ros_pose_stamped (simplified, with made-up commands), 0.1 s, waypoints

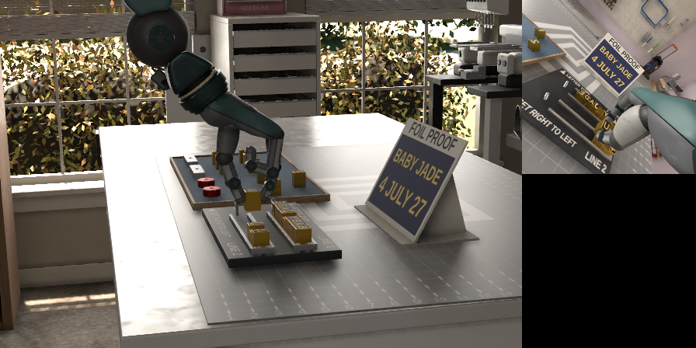R 77 -552 80, 0 0 -100, 0 -100 0, 7, tips 16 31 124, 16 61 125, 7 45 63. Base. Camera -1003 -361 348, 96 -18 -22, -19 -98 -2
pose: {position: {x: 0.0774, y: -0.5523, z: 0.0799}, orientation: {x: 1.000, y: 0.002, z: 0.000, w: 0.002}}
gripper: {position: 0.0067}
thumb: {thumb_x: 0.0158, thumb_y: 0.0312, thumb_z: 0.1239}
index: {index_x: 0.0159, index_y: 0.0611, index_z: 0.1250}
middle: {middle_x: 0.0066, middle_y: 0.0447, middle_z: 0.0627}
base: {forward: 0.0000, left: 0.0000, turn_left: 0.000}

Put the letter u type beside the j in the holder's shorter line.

pose: {position: {x: 0.0756, y: -0.5516, z: 0.0622}, orientation: {x: 1.000, y: 0.002, z: 0.000, w: 0.002}}
gripper: {position: 0.0000}
thumb: {thumb_x: 0.0172, thumb_y: 0.0424, thumb_z: 0.1208}
index: {index_x: 0.0173, index_y: 0.0500, index_z: 0.1216}
middle: {middle_x: 0.0066, middle_y: 0.0448, middle_z: 0.0628}
base: {forward: -0.0005, left: 0.0000, turn_left: 0.001}
